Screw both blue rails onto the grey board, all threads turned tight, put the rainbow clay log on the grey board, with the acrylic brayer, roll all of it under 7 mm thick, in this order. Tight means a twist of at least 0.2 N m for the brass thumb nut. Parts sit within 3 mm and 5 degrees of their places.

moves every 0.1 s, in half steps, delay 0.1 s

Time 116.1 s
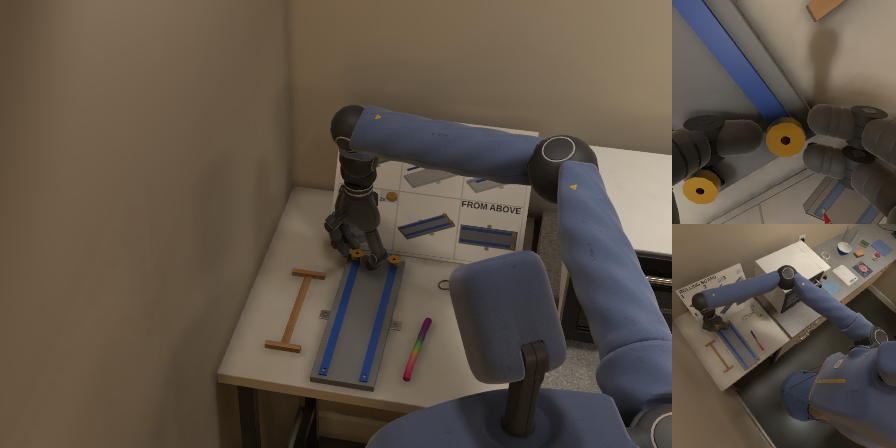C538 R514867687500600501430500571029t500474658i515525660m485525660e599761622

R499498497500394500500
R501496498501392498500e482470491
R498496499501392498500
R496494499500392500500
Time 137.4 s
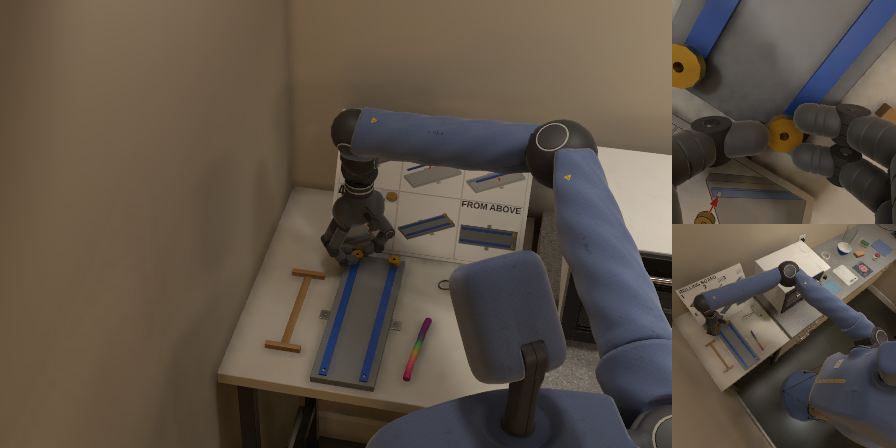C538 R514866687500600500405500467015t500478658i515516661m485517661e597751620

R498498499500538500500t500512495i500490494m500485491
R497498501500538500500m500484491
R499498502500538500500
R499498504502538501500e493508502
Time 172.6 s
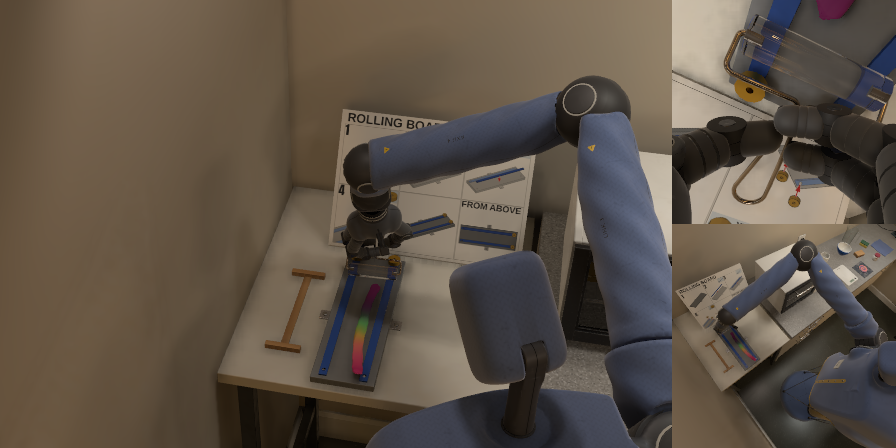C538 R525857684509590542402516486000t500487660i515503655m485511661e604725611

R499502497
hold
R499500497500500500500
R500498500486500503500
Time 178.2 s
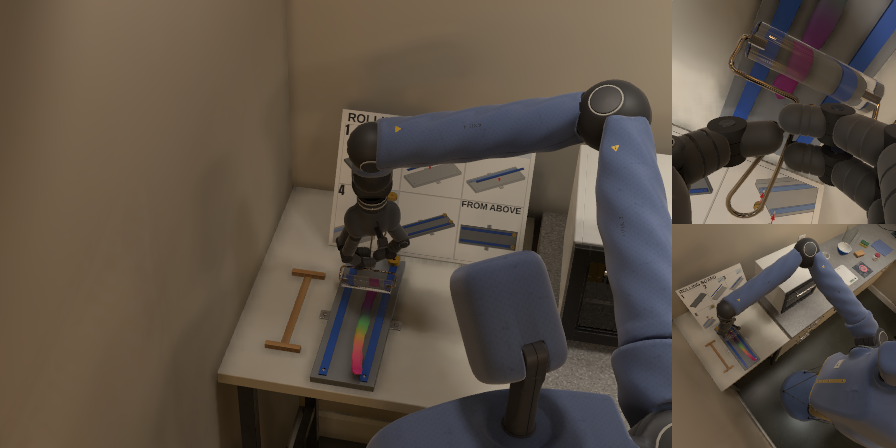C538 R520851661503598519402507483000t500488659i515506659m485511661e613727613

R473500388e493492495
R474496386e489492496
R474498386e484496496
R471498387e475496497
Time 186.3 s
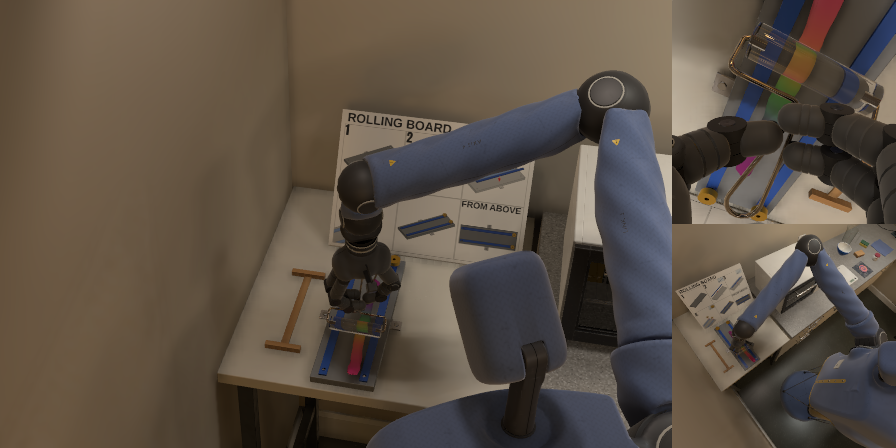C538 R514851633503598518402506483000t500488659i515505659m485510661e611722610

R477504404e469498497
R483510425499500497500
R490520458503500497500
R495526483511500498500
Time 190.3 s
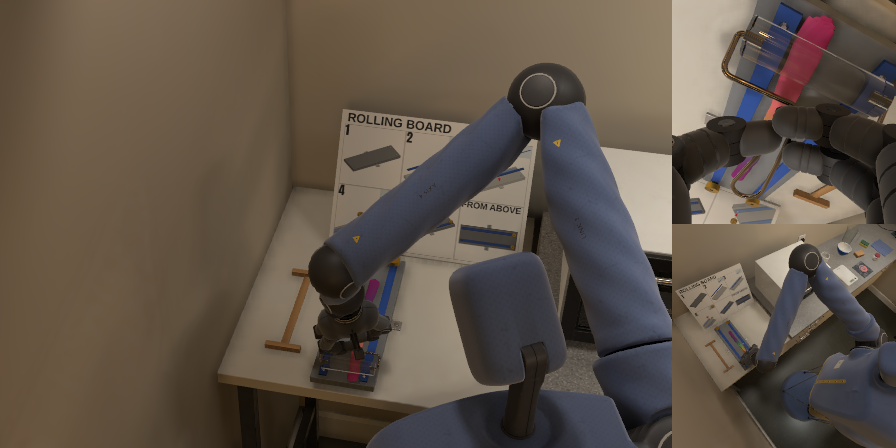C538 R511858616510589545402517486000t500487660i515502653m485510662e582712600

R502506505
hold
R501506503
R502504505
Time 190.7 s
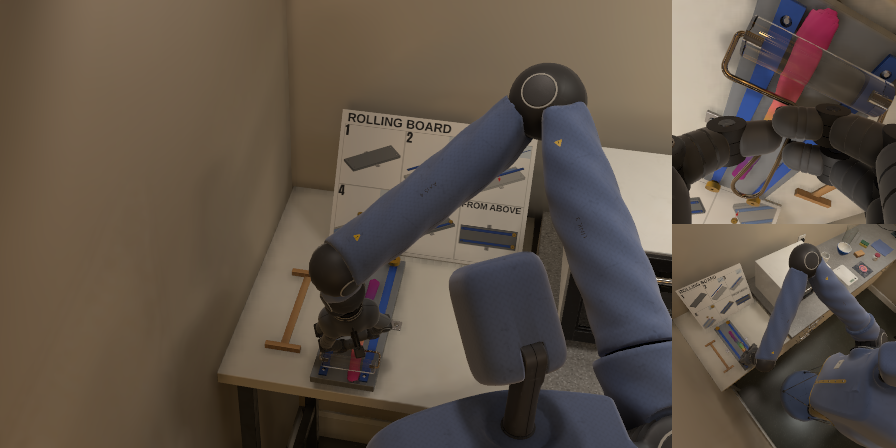C538 R511858617510589545402517487000t500487660i515502653m485510662e583712601

R502504505
R502506505
R501506504
R501506504
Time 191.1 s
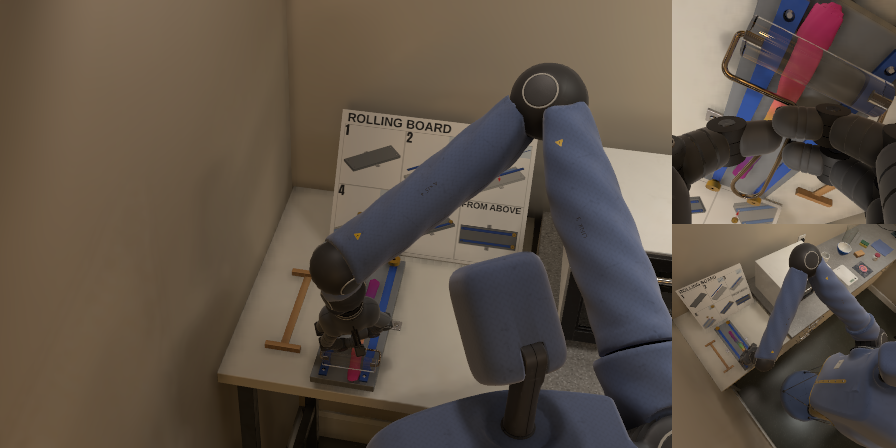C538 R511858619510589545402517487000t500487660i515502653m485510662e584713601

R501506504
R501504504
R501504504
R501506504
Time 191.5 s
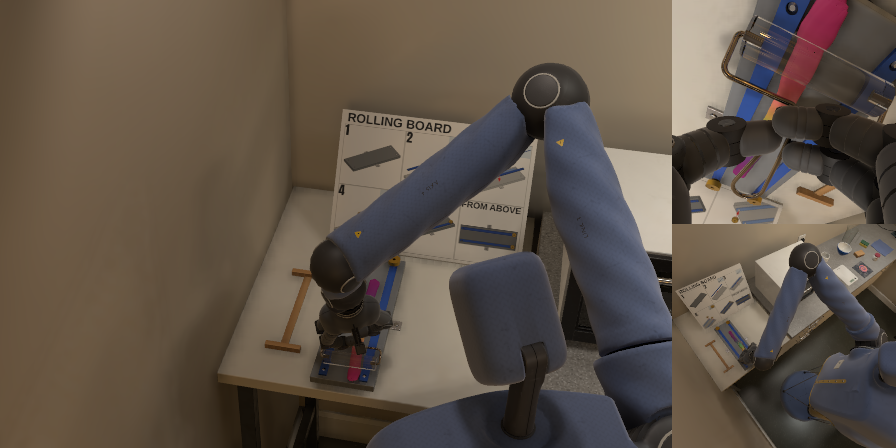C538 R512858620510589545402517486000t500487660i515502653m485510662e584713601

R501506503
R501504503
R501504504
R500506506
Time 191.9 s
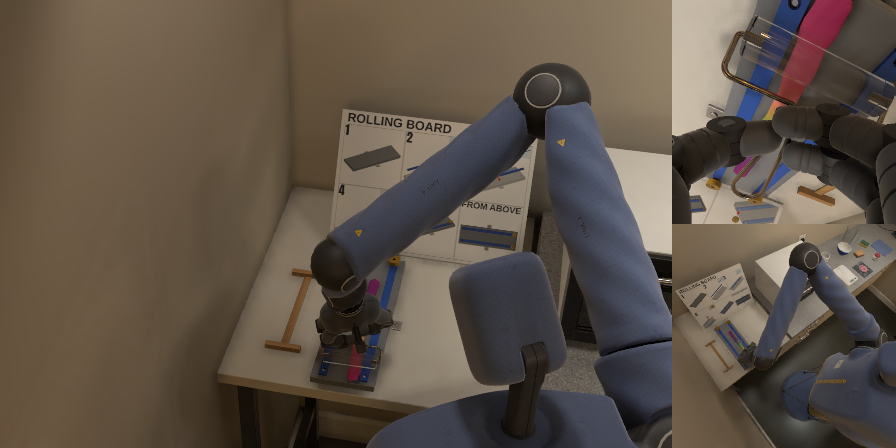C538 R512858620510589545402517486000t500487660i515502653m485510662e585713601

R501506504
R501504504
R501504504
R501504504
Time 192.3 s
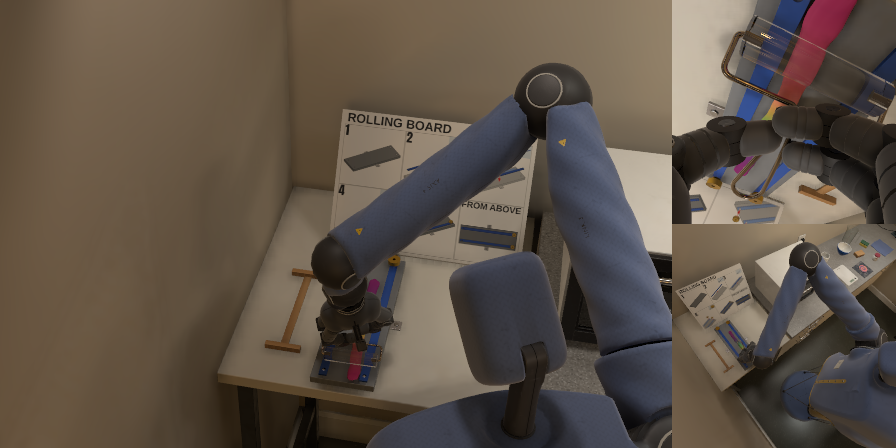C538 R512858622510589545402517486000t500487660i515502653m485510662e585713602

R501504504e490502498
R501506504
R501504504
R502504507
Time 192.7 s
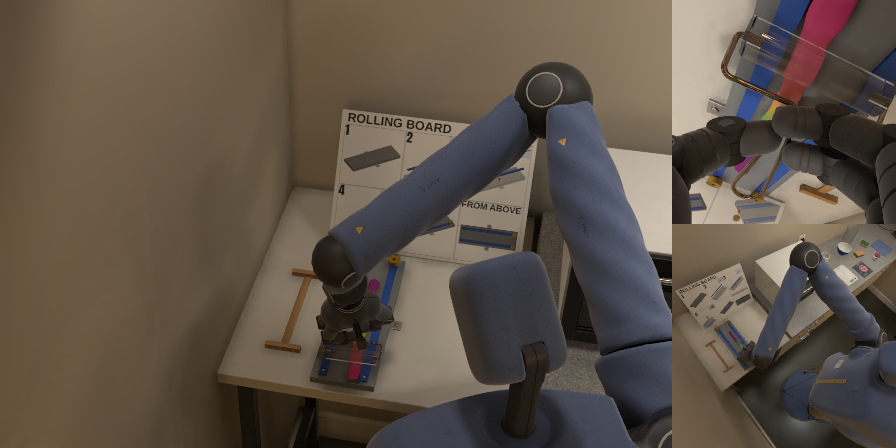C538 R512858623510589545402517486000t500487660i515502653m485510662e585712601

R504504512
R505504517
R504504518
R504504518
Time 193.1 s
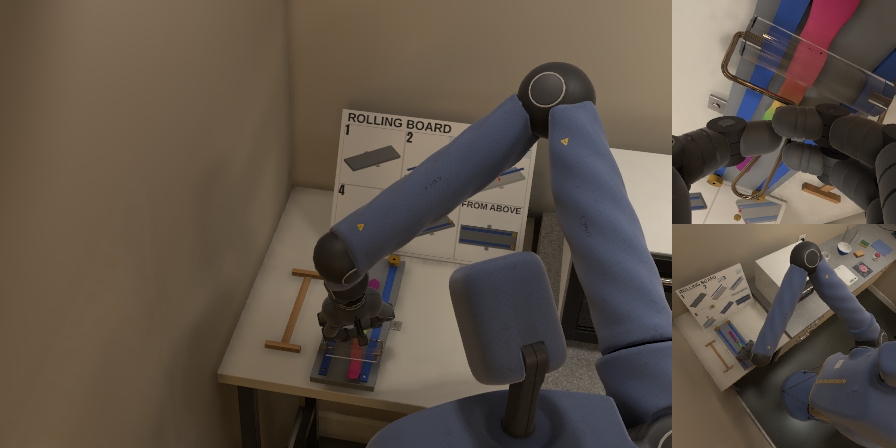C538 R513858626510589545402517486000t500487660i515502653m485510662e587713602

R504504518
R504504518
R504504518
R504504518500500500500
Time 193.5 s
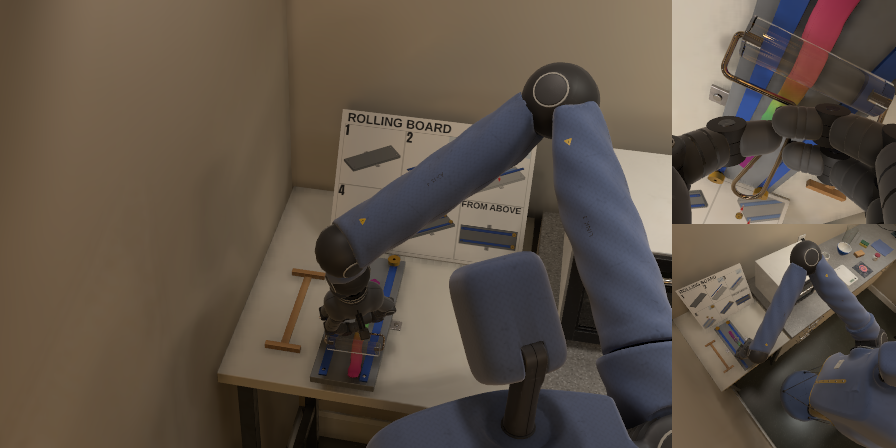C538 R514858630510589545402517486000t500487660i515502653m485510662e589714603

R504504518
R504504518
R503502520e501504503
R505502527e503506503
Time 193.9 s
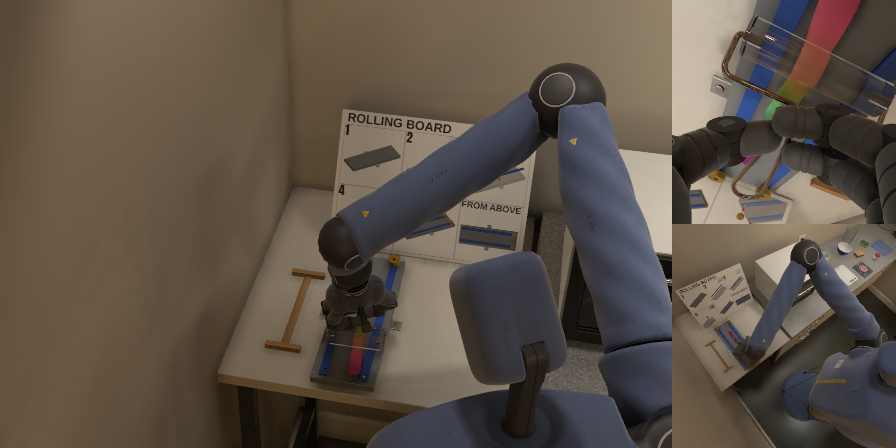C538 R514858633509589544402517486000t500487660i515502654m485510662e591714604

R505502534500500500500e510510508
R508502537
R509502539500500500500
R507502539
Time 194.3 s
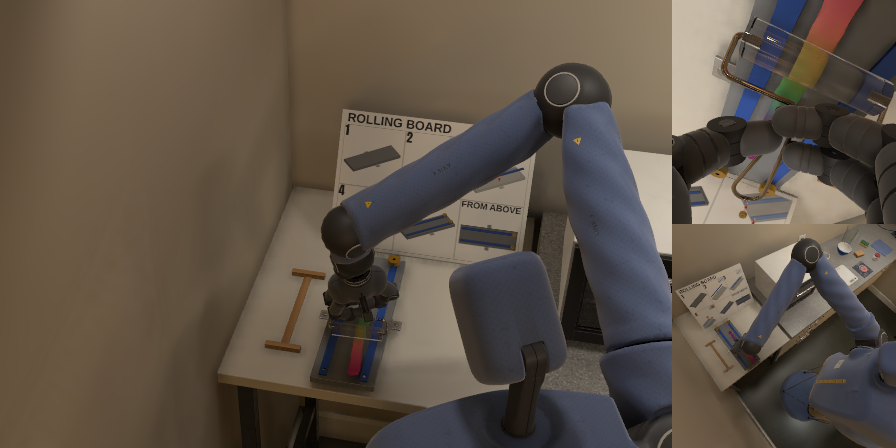C538 R516857641509590543402517486000t500487660i515502654m485510662e595715605

R506500541500500500500
R506500541498500499500
R508500543497500501500e516512508
R507498545497500501500e518512509
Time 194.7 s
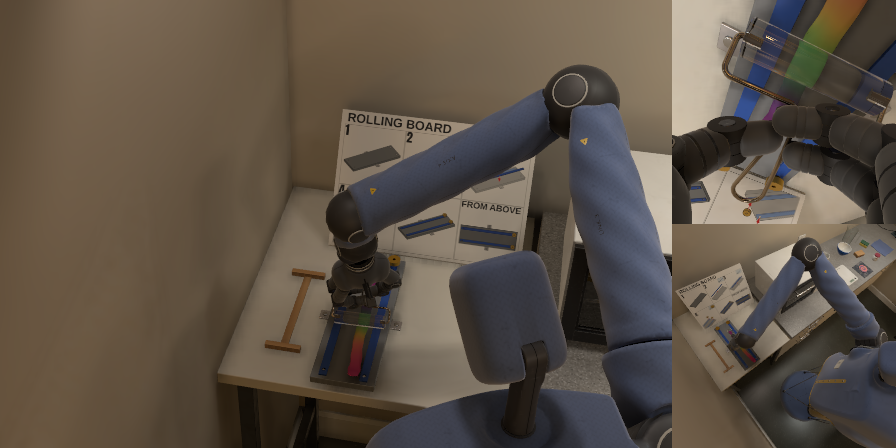C538 R517857649509591541402516486000t500488660i515502654m485510662e598717607

R508492548492500504500e526514510
R509486546486500503500
R510478544479500505500
R507474539476500506500
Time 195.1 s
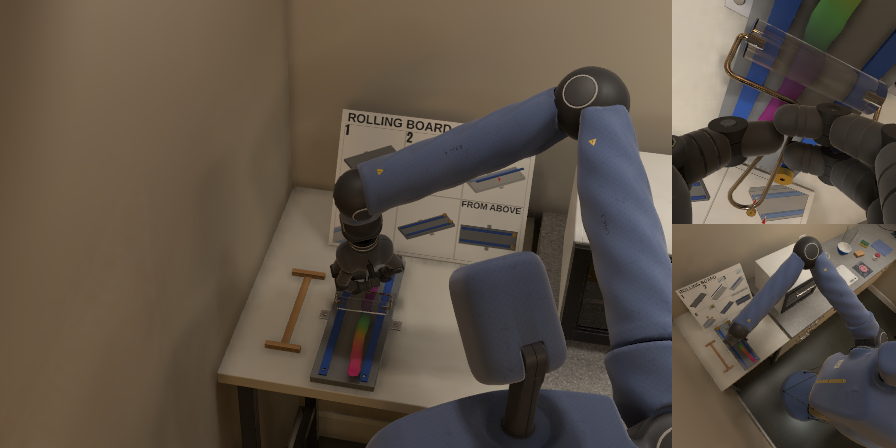C538 R519856659507594533402513485000t500488659i515504658m485511661e605719608

R507472534476500506500t500503498i500501501m500495498
R505476527481500506500
R501484515489500502500
hold
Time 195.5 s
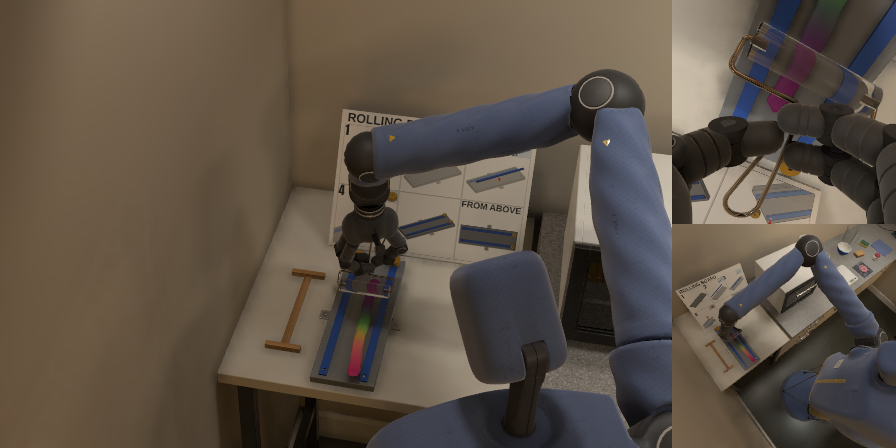C538 R520851665503598518402506483000t500488659i515505658m485510661e609721610

R499498497500500500500
hold
R503496499500498500500
R514490497496490501500
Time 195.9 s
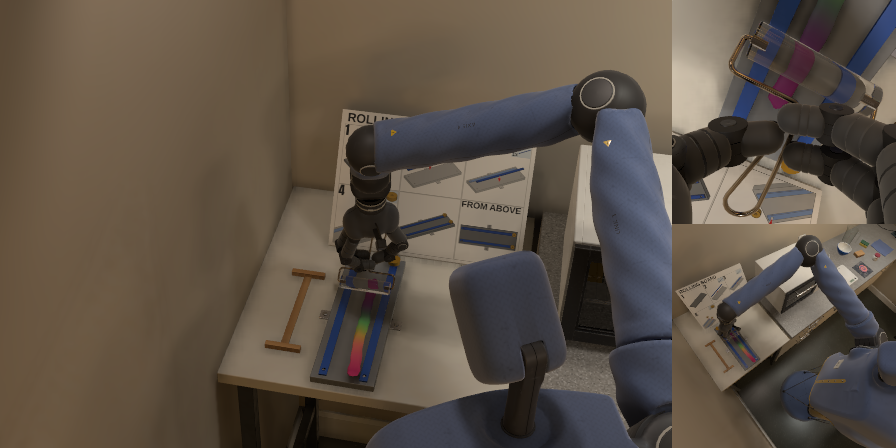C538 R521851666503598517402506483000t500488659i515505658m485510662e609721610

R527484497493478502500e531490496
R543486499494466500500e545484493
R554492498496458499500e550486493
R558496500496454499500e552488491
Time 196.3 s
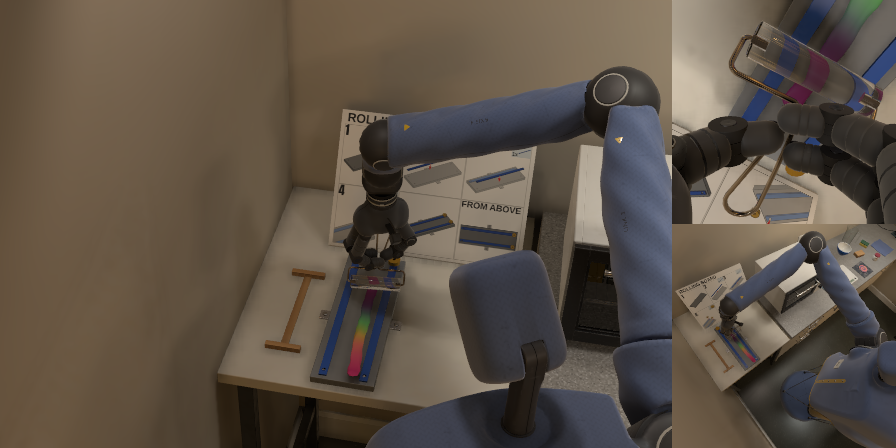C538 R526849666501599514405505469000t500488659i515505658m485510662e616719609

R558498500496452499500e551492493
R558496500497452497500e561512501
R560498499497452497500e565518503
R558500500496452499500e561518501
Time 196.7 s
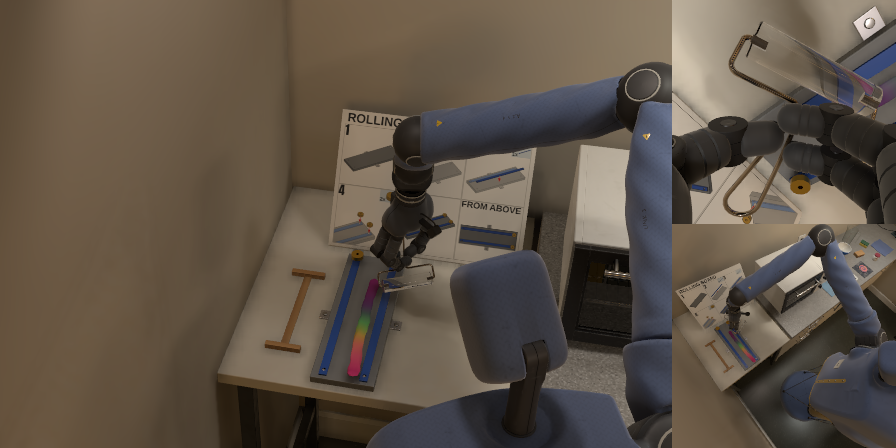C538 R539849666498599511422505438000t500488659i515505658m485510662e628717607

R558496500497452497500e561522501
R558496498497454497500e556518499
R558498500497454497500e547508494
R558496500497452497500e550516497
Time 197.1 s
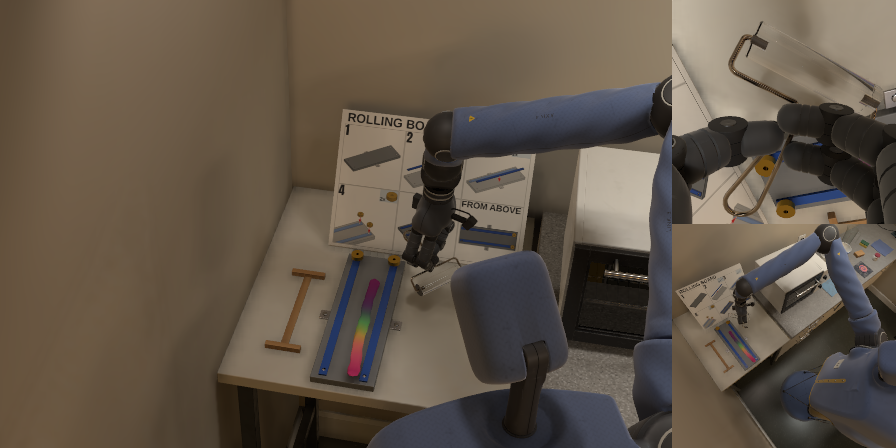C538 R553850666495600508451505413000t500488659i515505658m485510662e644719606

R558498500497452497500e548520498
R559498500497452497500e546518496
R558498500497452497500e546524498
R556498499497452497500e542520496
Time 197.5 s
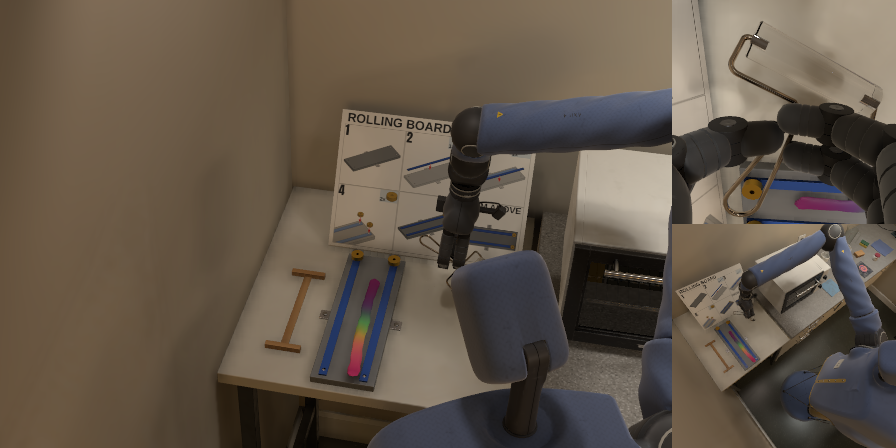C538 R565850666495600504485503401000t500488659i515505658m485510662e655723604

R556502499495456496500e537522499
R543518499496464494500e524534509
R530536498498474493500
R513542500498486493500
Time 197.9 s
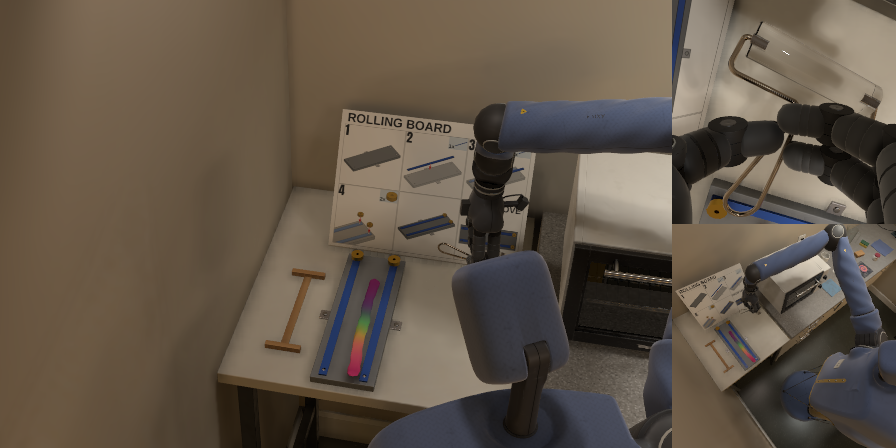C538 R576853667497600500514501401000t500488659i515505658m485510662e661728605

R501536498
R497520497
R499504496501500498500
hold
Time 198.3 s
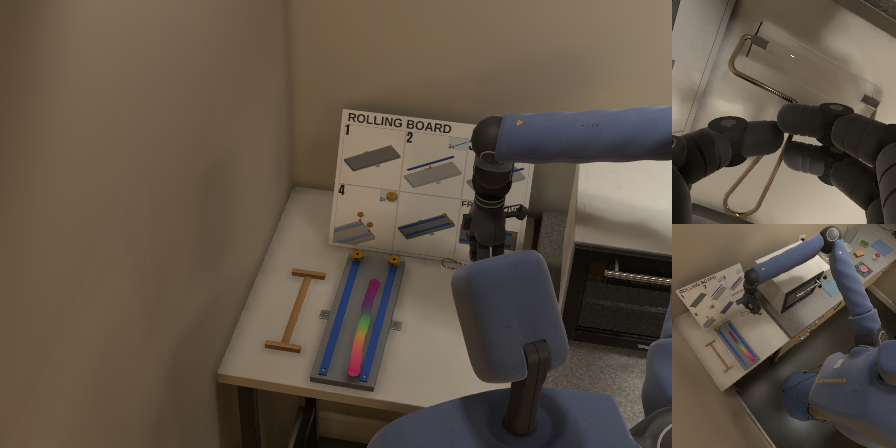C538 R577859667499600499518499402000t500488659i515505658m485510662e659730606

R497496497
hold
hold
hold
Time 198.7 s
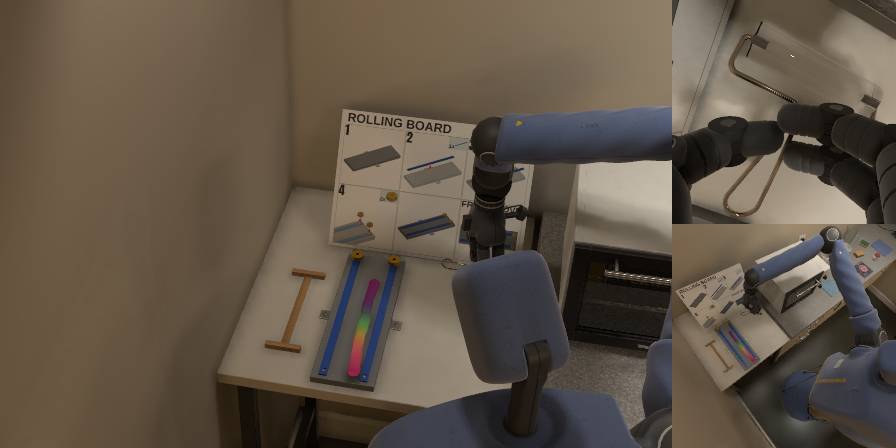C538 R577859667500600499518499402000t500488659i515505658m485510662e659730607

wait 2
R494508498496498492500
R492520497490498486500
R490528498488496481500
R492528499487496476500
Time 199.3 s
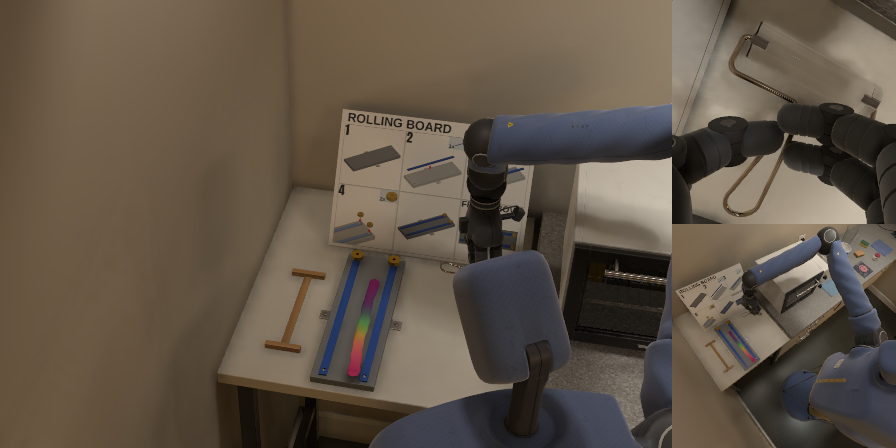C538 R577863667506600495519494402000t500488659i515505658m485510662e649731610

R492518499489498472500
R492510497492500469500
R494506498493500468500
R494506498493500466500e369514514
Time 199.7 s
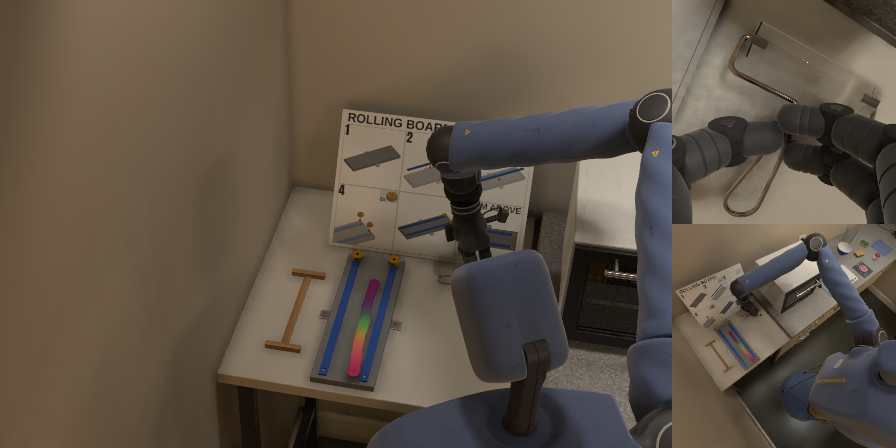C538 R576867667525596488518483403000t500488659i515505659m485510662e627732615

R494504498496500471500e380510507
R494502498497500478500m500495497e402504500
Rt500499498i500504500m500499497
Rt500492499i500512501m500507498
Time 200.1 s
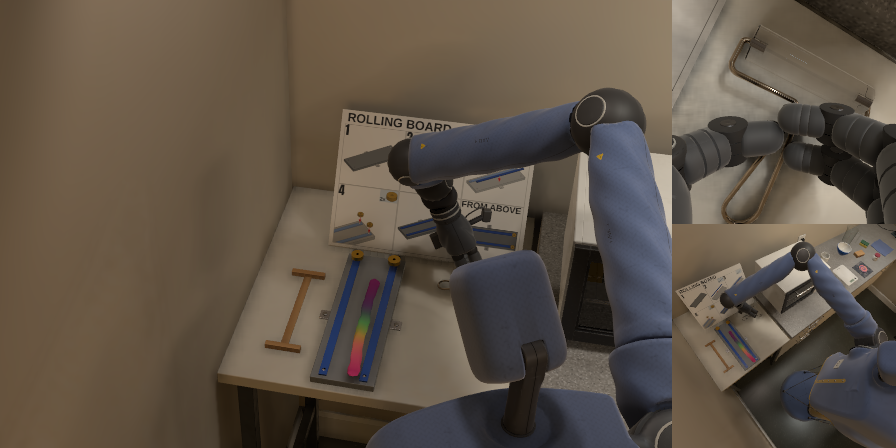C538 R576868667540590484515477404000t500488659i515505659m485511662e611733615

Rt500488501i500517501m500510498
Rt500488501i500514501m500512500
Rt500494500
hold
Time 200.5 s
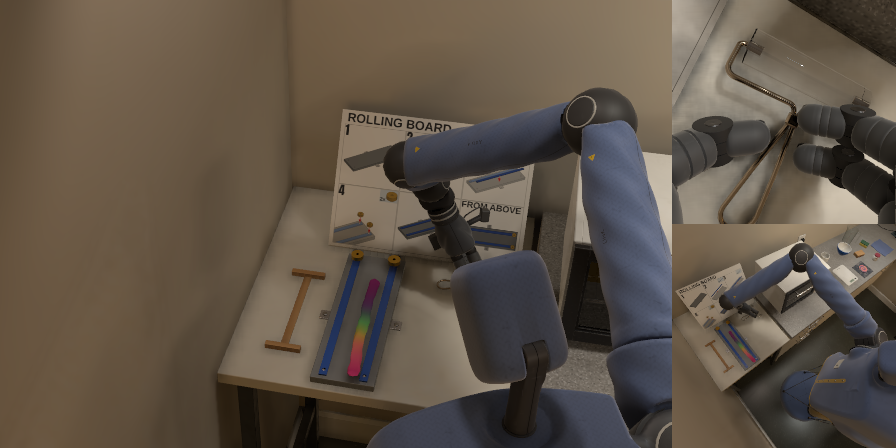C538 R576868667542590484514477404023t500476659i515522660m485521660e608733615

hold
hold
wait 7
R499476497e479484492
R499454497e473460481
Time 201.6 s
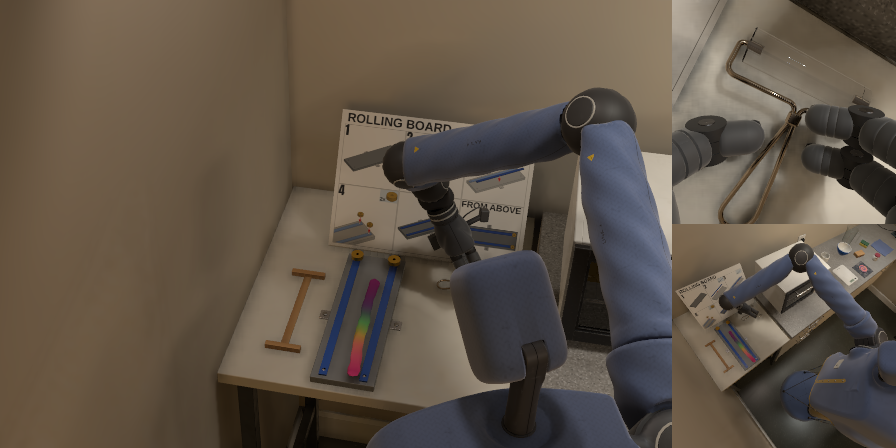C538 R576868667542590484514477404026t500475659i515523660m485524660e608733615

R493438491e484454479
R485440482502504505500e508462484
R466450464506512513500
R448464445512518519500
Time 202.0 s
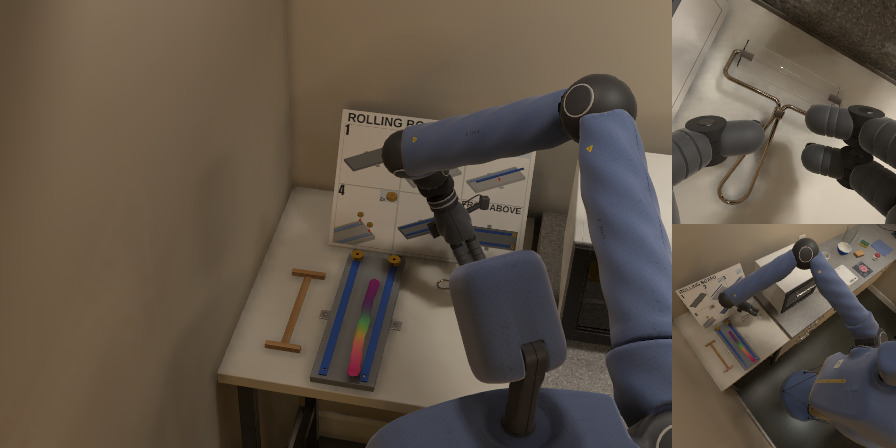C538 R575858665541590485514478404026t500475659i515523660m485524660e607722610

R434472431515522523500
R427476425514524524500
R426478424514524526500
R428478425513524528500e580506495
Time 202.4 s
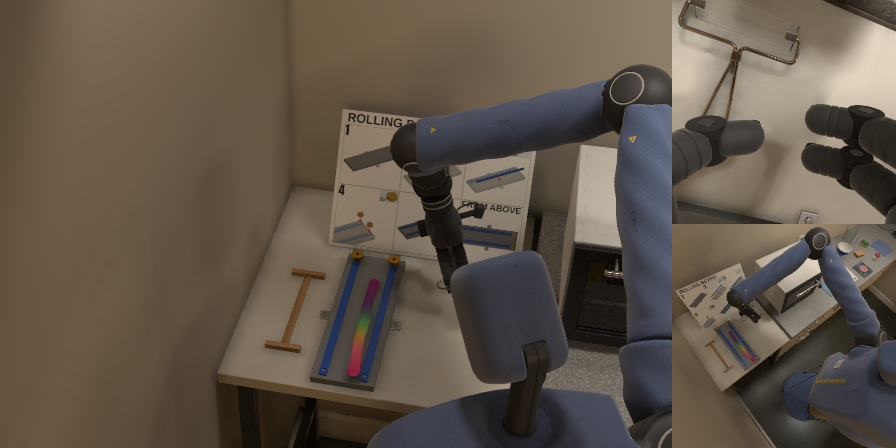C538 R560851650523597491500490400026t500475659i515523660m485524660e627718607

R432480428512524526500e575518500
R438482437511520523500e564530504
R452488451508516520500e547528505
R466492466505510515500
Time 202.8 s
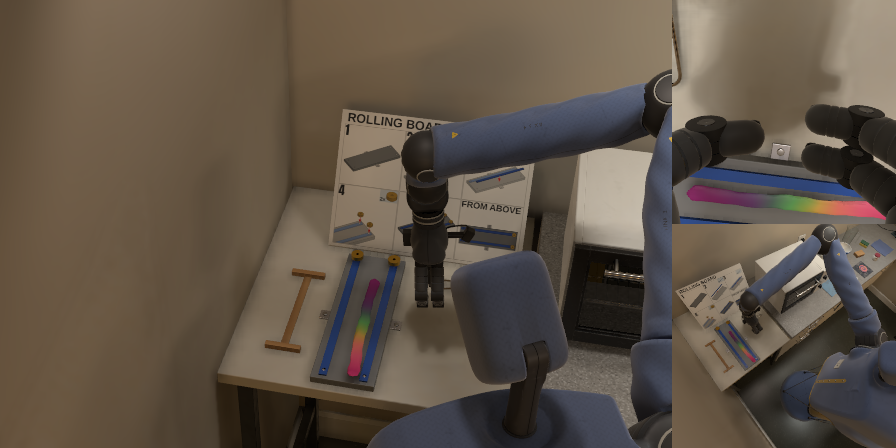C538 R546848637505600498486499401026t500475659i515523660m485524660e639720607

R481494482502506507500
R492498493
R497498497
hold
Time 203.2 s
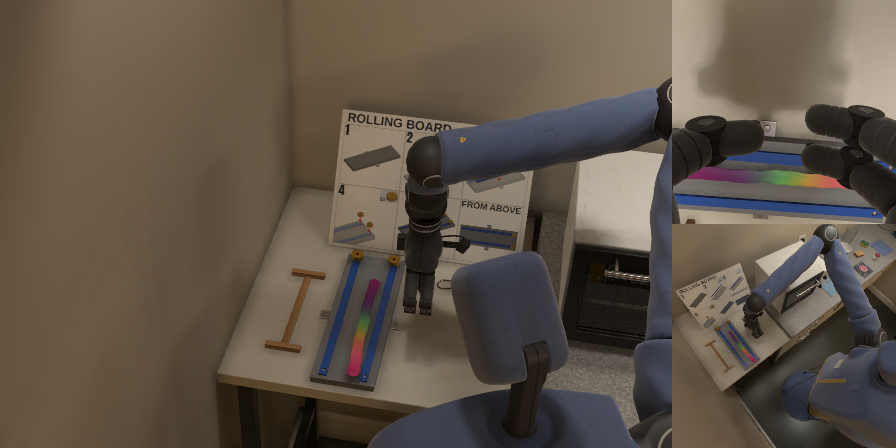C538 R543847634501600499482500402026t500475659i515523660m485524660e641721607

hold
Rt500492507i500508507m500508507
Rt500473518i500528518m500528518
Rt500454520i500551519m500551519
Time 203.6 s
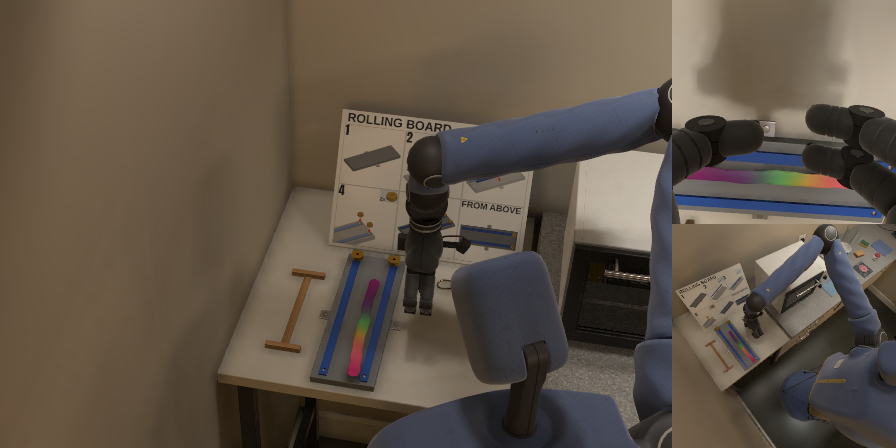C538 R543847634501600499482499402036t500470663i515528665m485529665e641721607

Rt500446510i500555509m500555509
Rt500462501i500537500
Rt500479496i500518497m500518497
hold
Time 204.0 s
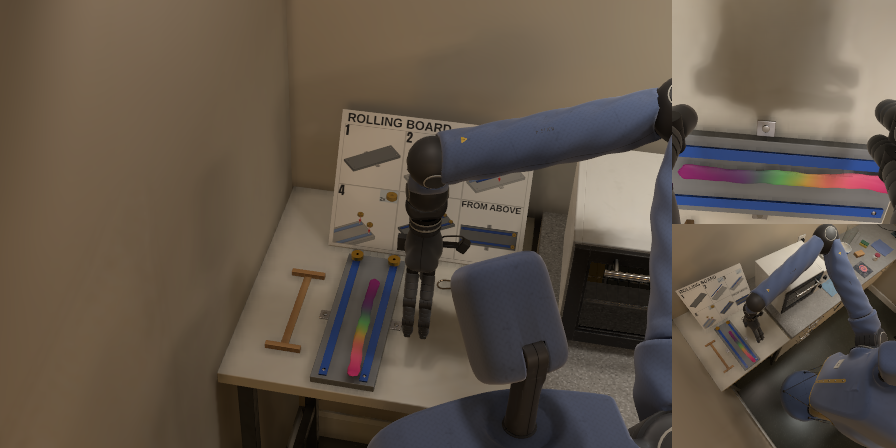C538 R543847634501600499482499402152t500412679i515587679m485587679e641721607

Rm500502499
Rt500503500i500496500m500496500
R494498493t500512500i500488500m500488500
R487500489502502501500t500512500m500489500
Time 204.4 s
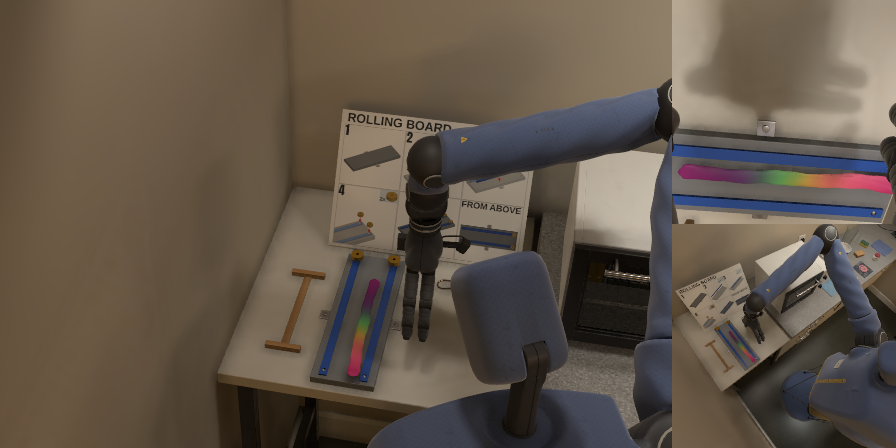C538 R543847634501600499482499402152t500411677i515587679m485587679e641721607

R480502484t500510499i500490499m500490499
R476502483500504500500t500507499i500490499m500490499
R472502479500506500500t500506500i500490500m500489500
R467504475500506500500t500506500i500489500m500488500
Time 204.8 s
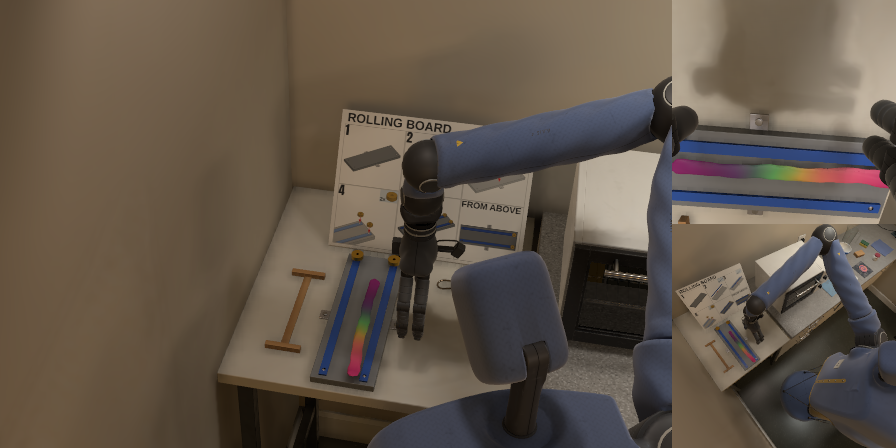C538 R539848631500600500480500402125t500425677i515572678m485572678e638722608

R463506472500506500500t500507500i500488500m500488500
R462506471500506500500t500507500i500489500m500488500
R462504471500506500500t500508500i500488500m500488500
R462504471500506500500t500508500i500488500m500488500e472504507
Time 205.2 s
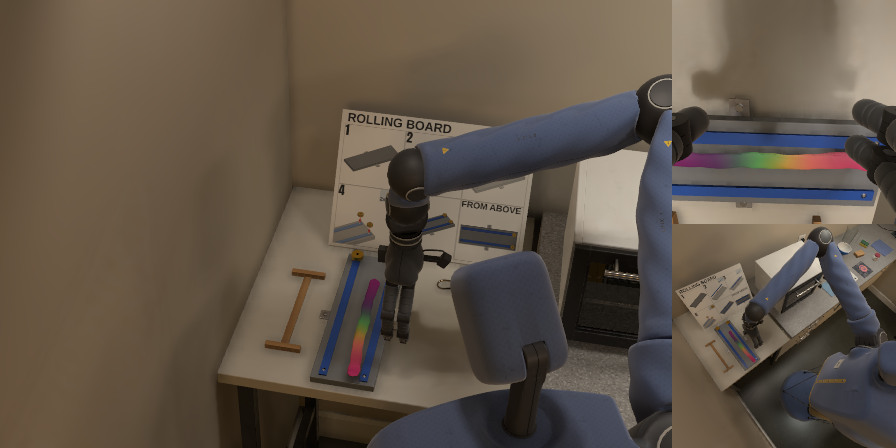C538 R533849626501600500476500403105t500432677i515560678m485559678e633723610

R463504472500506500500t500509500i500488500m500488500e470504506
R463504472500506500500t500509500i500488500m500488500e472508507
R462506469499506502500t500510500i500488500m500488500e471512509
R462506471501506503500t500509500i500488500m500488500
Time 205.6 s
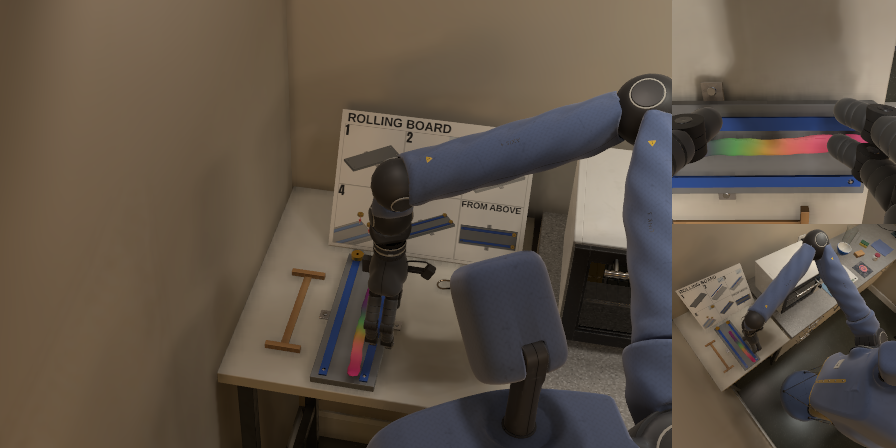C538 R526851621501600500471500404080t500442677i515545678m485544678e626724611

R462506471502506501500t500511500i500490500m500495500
R464506470500506500500t500512500i500495500m500495500
R465504472500506500500t500512500i500496500m500496500
R467504475500506500500t500512500i500498500
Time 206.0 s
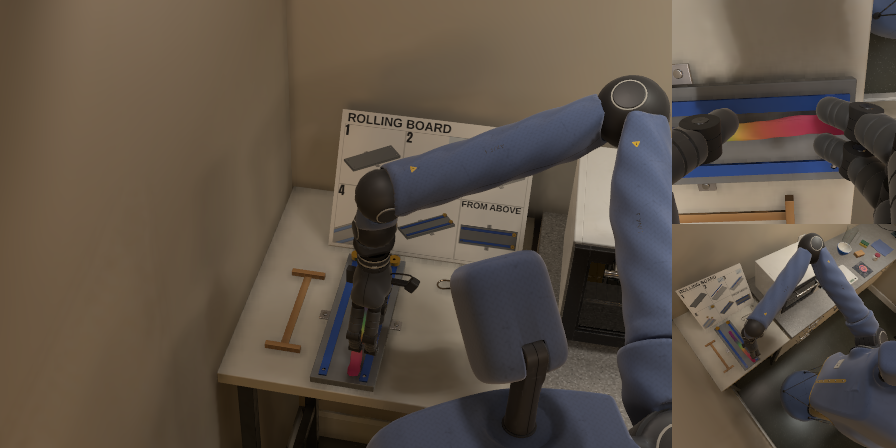C538 R517852614500600500466500406053t500458677i515533678m485534678e617725612

R470502478500506500500t500502499i500496499m500497499
R475502480t500503500i500499500m500499500
R479502482500504500500t500503500i500498500m500498500
R482502485t500508498i500496499m500495499
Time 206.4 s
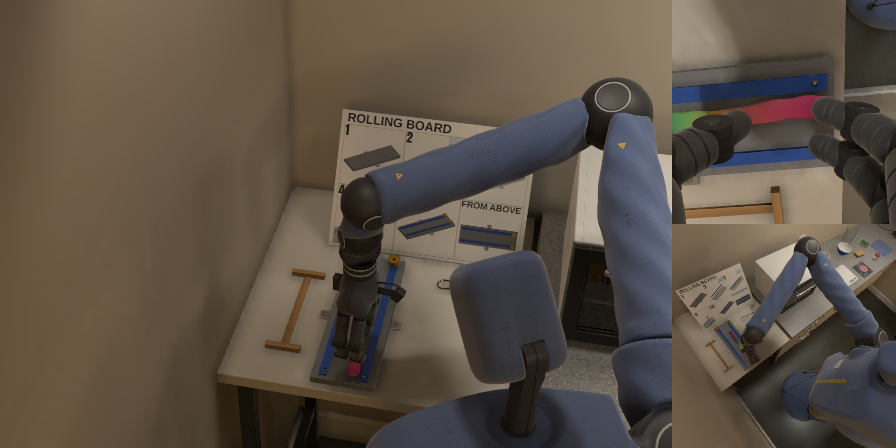C538 R512853611500600500463500407044t500464676i515530678m485531678e613726613

R487500489t500501500i500501500m500499500
R490500492499502502500t500500501m500502500
Rt500498501m500503501
R497498497
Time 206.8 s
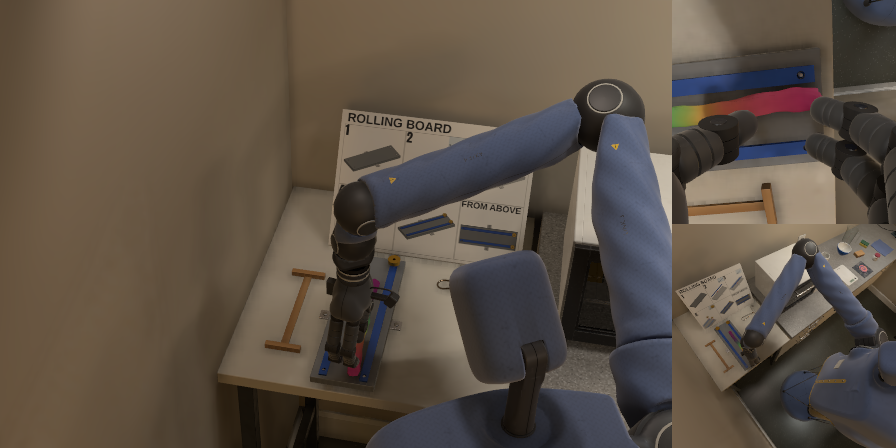C538 R509854609500600500462500408039t500468676i515530678m485529678e611727613

hold
R497498497
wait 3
R499500497
hold
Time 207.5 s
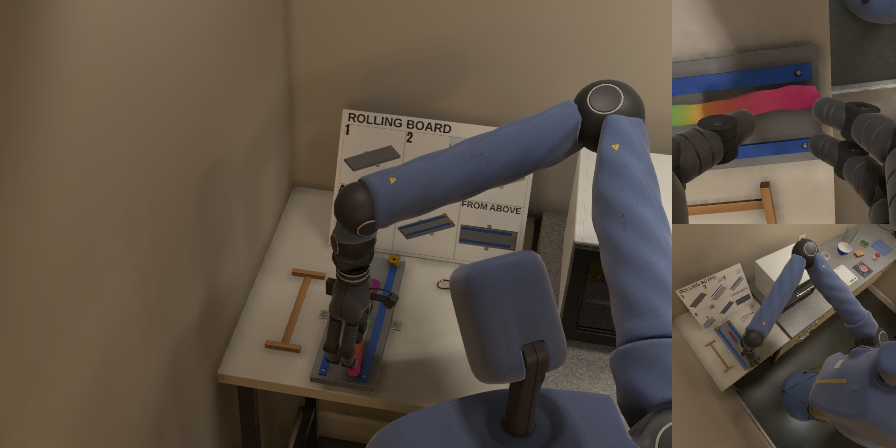C538 R509854608499600500461500408041t500467677i515531678m485531678e611728613

hold
hold
R497510497501498498500t500498500i500502500m500502500e489502500
R496522494501496498500
R495526492503496499500i500502500
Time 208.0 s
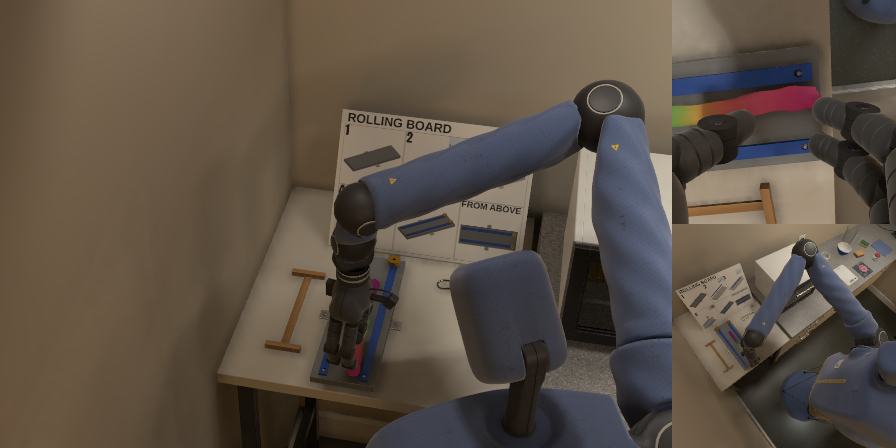C538 R509855608500600500462500408042t500467677i515531678m485531678e610728613

R496522494503496499500
R499516496
R499512497
R499508497
